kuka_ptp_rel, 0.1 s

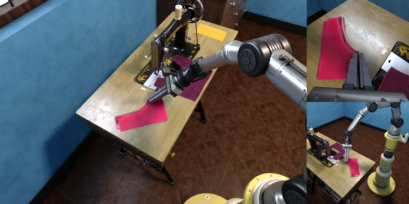R joints 38 23 64 55 69 46 53, 498 -188 785, 58 40 -71, 57 -82 0, 3. Camera 227 237 1464, 31 -50 -81, -86 -51 -1

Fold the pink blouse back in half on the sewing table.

GRIP(22.8)
